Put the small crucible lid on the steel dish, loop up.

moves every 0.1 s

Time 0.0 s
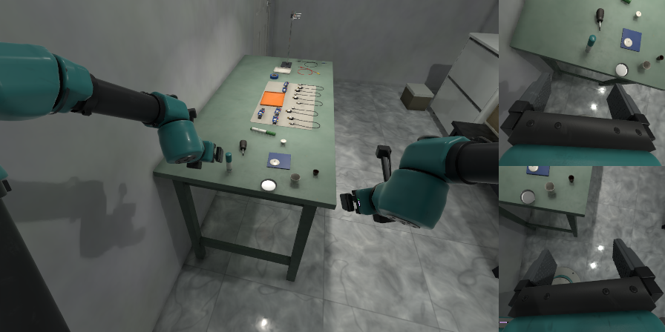C544 R570620345508576565599486505094 L463622391508573568599501487094

hold
R498502506
R495505516501500500500
R492508527502500501500
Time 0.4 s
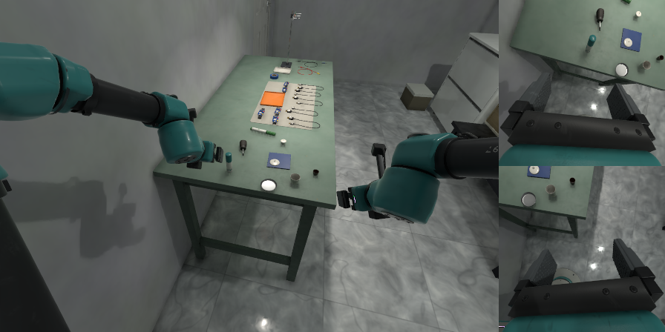C544 R569622349508575565599486505094 L463622391508573568599501487094

R490510534503501501500
R488513542503501501500
R485514548504501501500
R485515551505501501500
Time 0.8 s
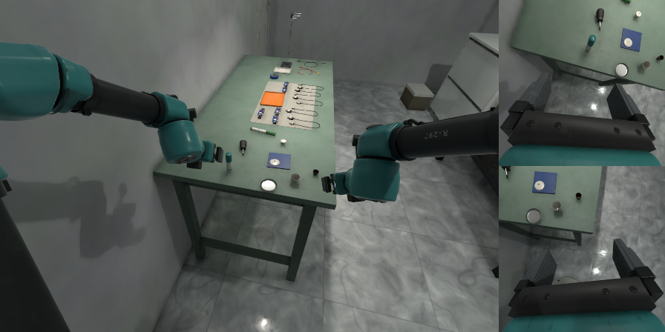C544 R564628368507572569599488503094 L463622391508573568599501487094

R484515552506501502500
R485515551506501502500
R485515551506501502500
R485515552507501502500
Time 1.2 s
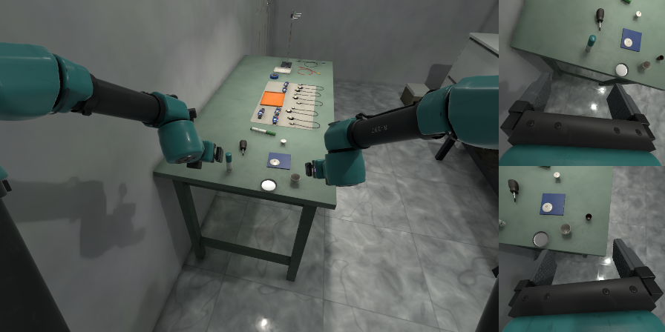C544 R558634388506568573599490501094 L463622391508573568599501487094

R485515551507501502500
R485515551507501502500
R486515550507501502460
R486515550507501502460
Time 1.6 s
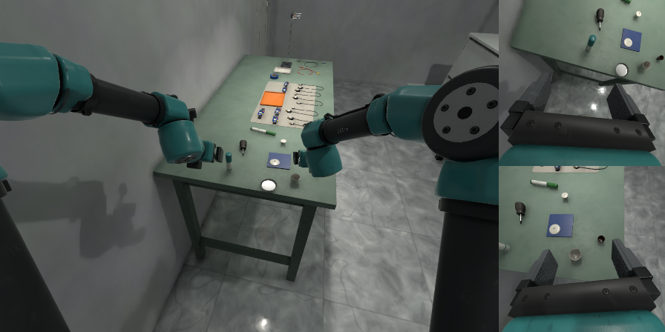C544 R551642412505560580600493498086 L463622391508573568599501487094

R487515551507501502460
R487516552507501502462
R487516551506501502500
R488516551506501502500
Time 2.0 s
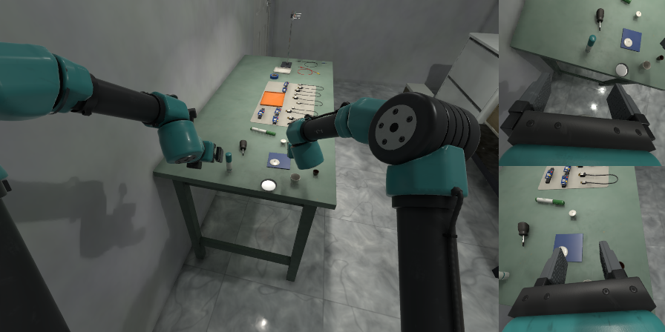C544 R546649434505553585600497496050 L463622391508573568599501487094

R489516551506501501500
R489517552505501501500
R490517550505501502500
R491518550504501502500
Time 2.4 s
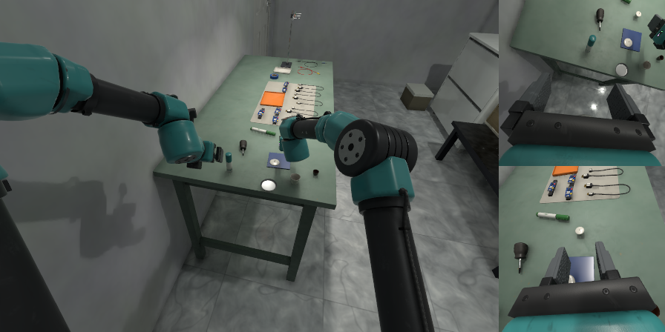C544 R541657456505547588600499495043 L463622391508573568599501487094

R492518548504501501500
R495516542
R497514534
R499510526500499500500
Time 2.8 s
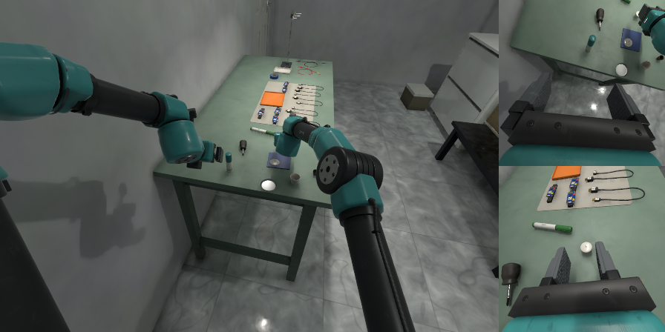C544 R539664473506544589600500494043 L463622391508573568599501487094

R500508519
R501503512
R500501506
R501499502
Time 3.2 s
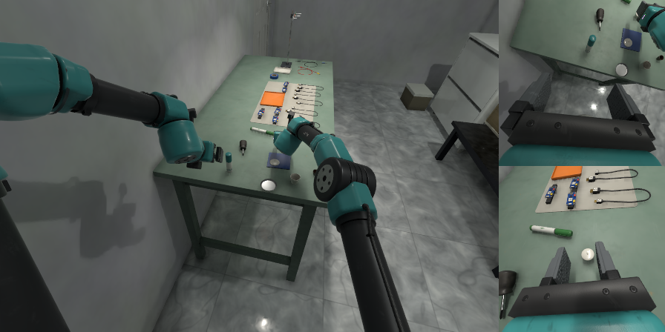C544 R539665477505544590600500494043 L463622391508573568599501487094

hold
hold
hold
R501506501500500500497
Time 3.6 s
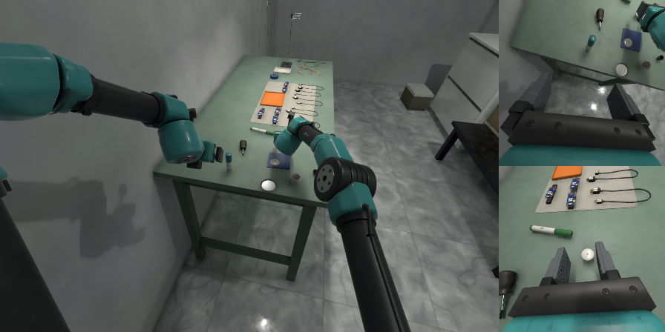C544 R539665477505544590600500494043 L463622391508573568599501487094

R503512503
R504516507
R504514510500500501497
R502514510
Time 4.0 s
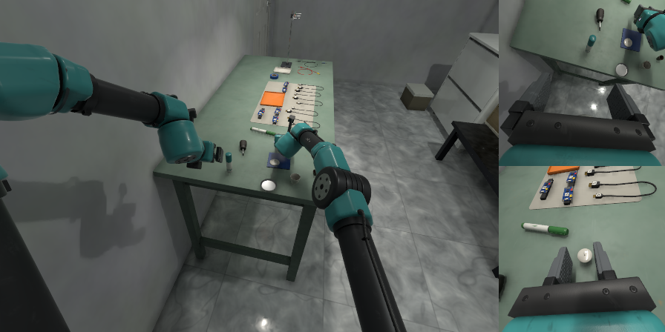C544 R541671480505544589600500494037 L463622391508573568599501487094

R502510510
R500506508
R501503506
hold
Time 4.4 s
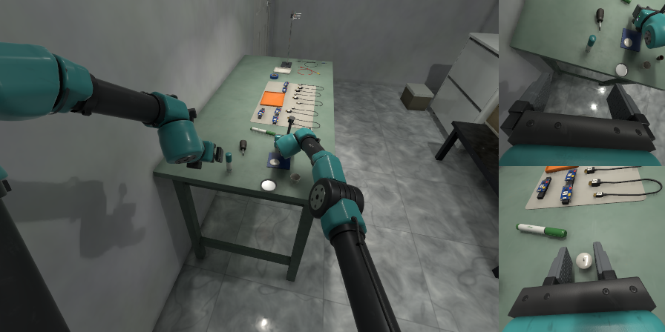C544 R541674483505544590600500494037 L463622391508573568599501487094

hold
hold
R499500500500500500497
hold
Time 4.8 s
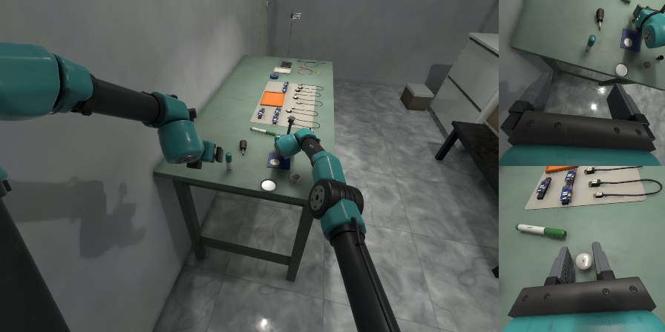C544 R541674483505544590600500494034 L463622391508573568599501487094

R500500500500500500497
hold
R500500500500500500497
hold
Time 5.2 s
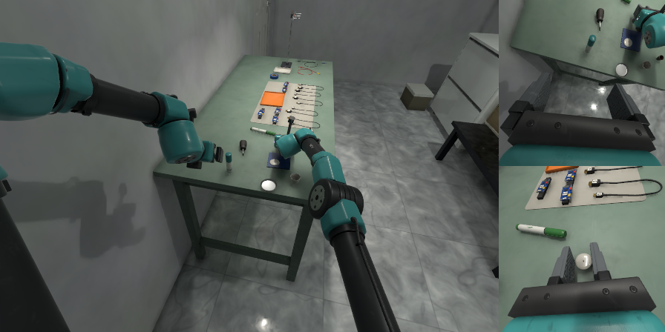C544 R541674483505544590600500494028 L463622391508573568599501487094

R500500500500500500497
hold
hold
hold
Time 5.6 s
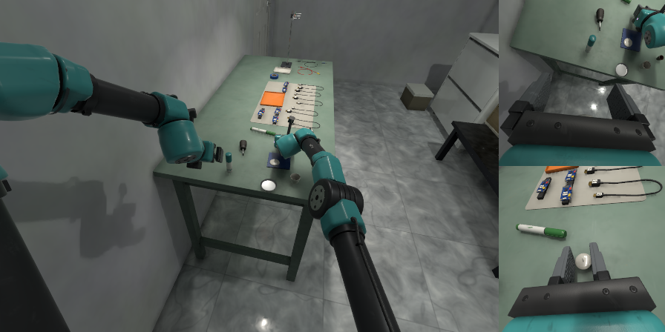C544 R541674483505544590600500494027 L463622391508573568599501487094

hold
hold
R500495500
R500489499
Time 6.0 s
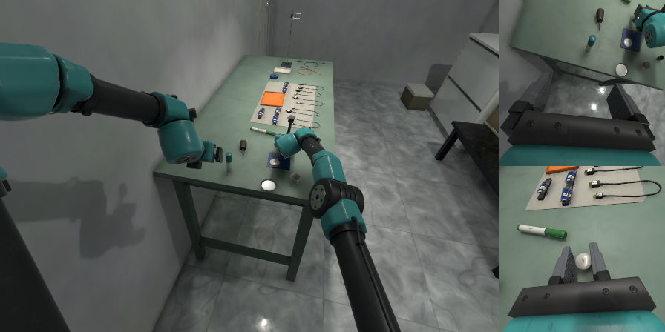C544 R541673483505544590600500494027 L463622391508573568599501487094

R499482495
R497478489
R495481483
R494489478500499500500
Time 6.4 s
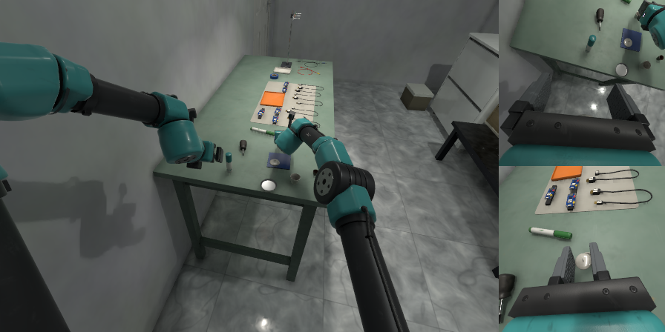C544 R540665478505544590600501495027 L463622391508573568599501487094

R495492476
R494493474
R493496472500499499500
R492497470
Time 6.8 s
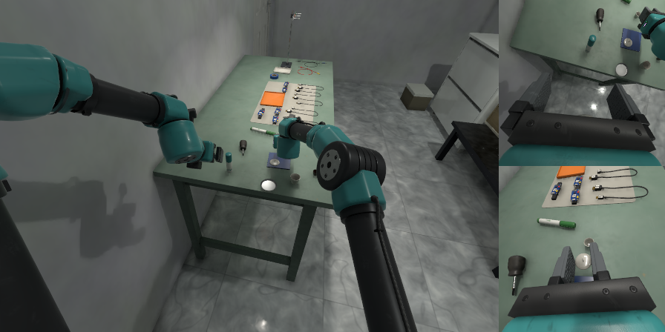C544 R537663468503544590600500497027 L463622391508573568599501487094

R491497468500499500500
R489498461499498500500
R487499454499498500500
R487501451499498500500
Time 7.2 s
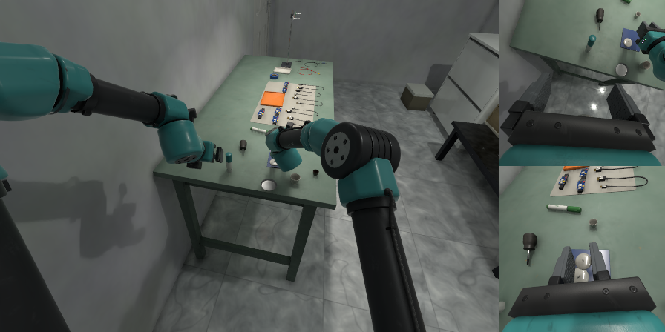C544 R532662449500545589600501500027 L463622391508573568599501487094

R486502450499497500500
R487503451499497500500
R487504450500497499500
R487505451500497499500
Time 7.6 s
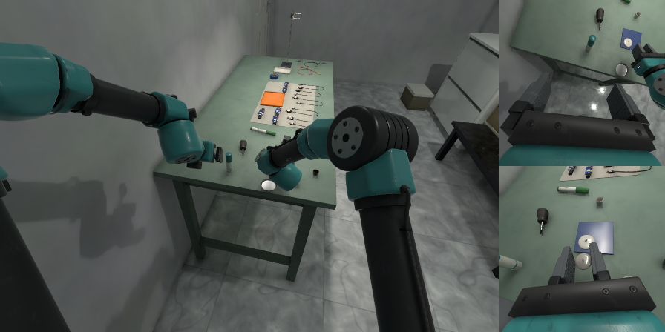C544 R526663427496545589600500505027 L463622391508573568599501487094

R487506452499498500500
R488507453499498500500
R488508454499498500500
R490509462
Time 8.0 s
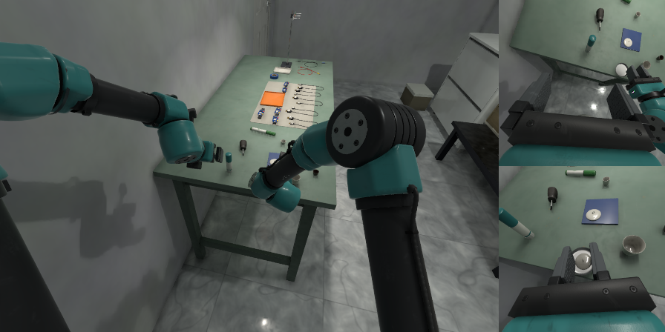C544 R521666408493547588600500508027 L463622391508573568599501487094

R491509469500499500500
R495508479
R497506486
R498503493
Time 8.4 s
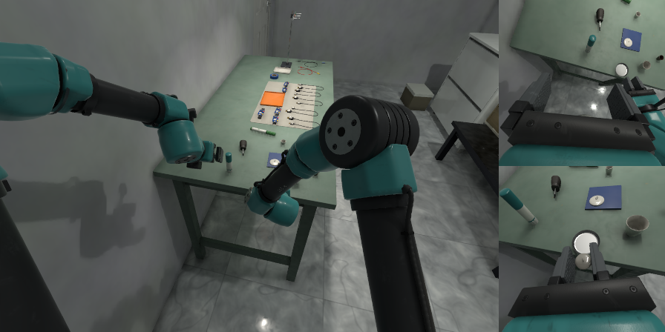C544 R519668399493546588600500508027 L463622391508573568599501487094

hold
hold
R500501502
R500501509
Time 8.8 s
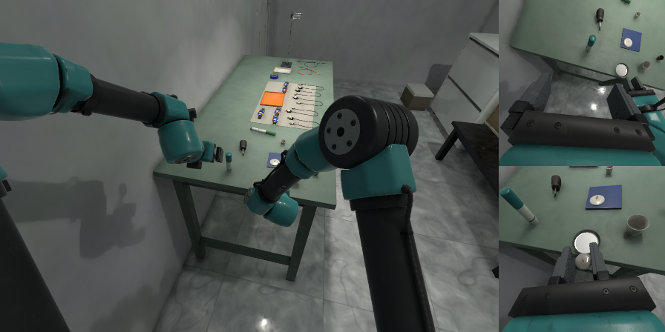C544 R519668400493546588600500508027 L463622391508573568599501487094

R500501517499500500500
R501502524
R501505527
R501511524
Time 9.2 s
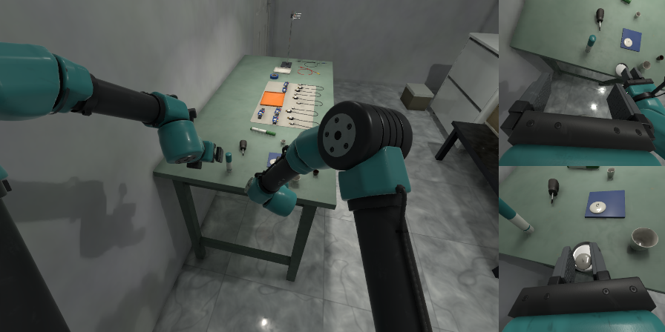C544 R519670410493547588600500508027 L463622391508573568599501487094

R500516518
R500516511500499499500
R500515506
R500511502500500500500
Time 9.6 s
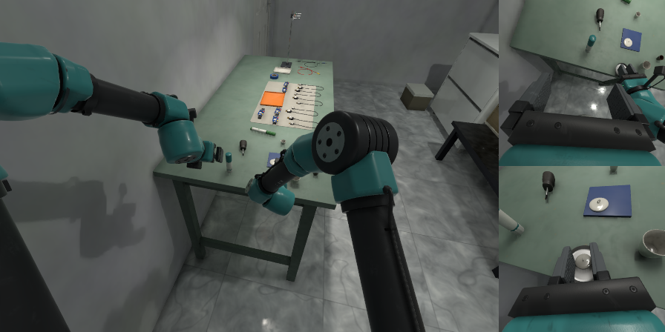C544 R519676414492547588600499509027 L463622391508573568599501487094

R500507500
hold
hold
R500500500500500500500
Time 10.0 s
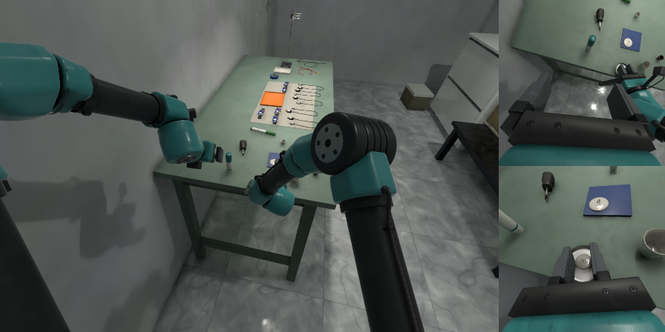C544 R519677415492546588600500509027 L463622391508573568599501487094

hold
hold
hold
R500500500
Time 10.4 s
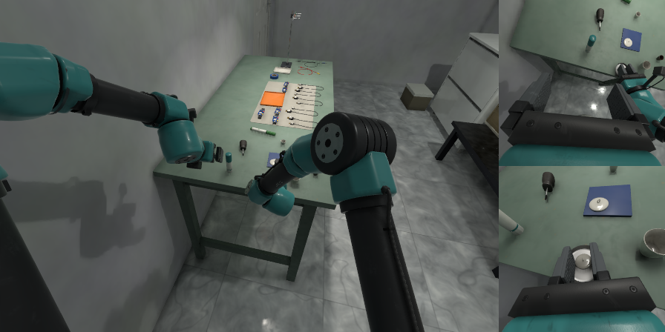C544 R519677415492546588600500509027 L463622391508573568599501487094

hold
hold
hold
R500500500500500500504
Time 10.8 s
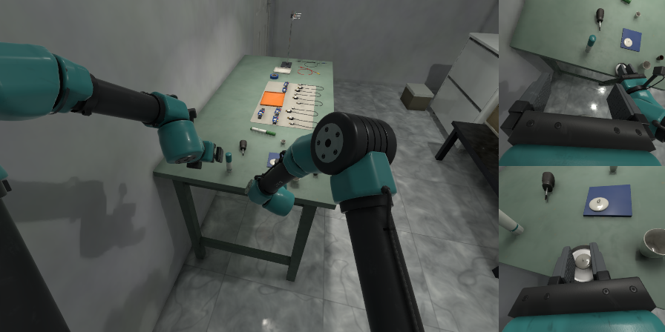C544 R519677415492547588600500509029 L463622391508573568599501487094

hold
hold
R500498499
R500494497499500500500
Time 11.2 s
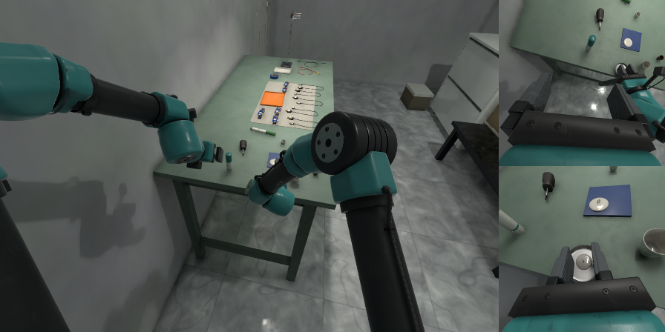C544 R519676414492547588600500509031 L463622391508573568599501487094

R501486493
R501480487
R502477477
R503478469
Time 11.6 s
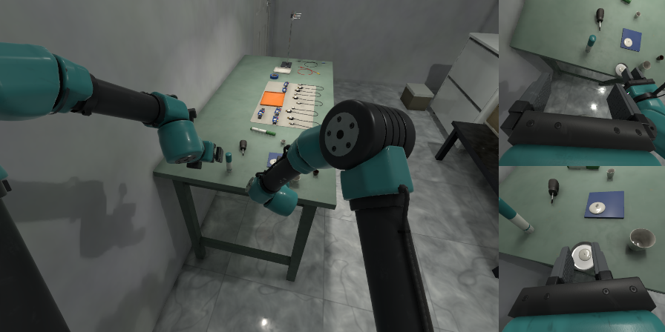C544 R520668407492547588600500509031 L463622391508573568599501487094

R503483466
R503489468
R502493474
R502495481
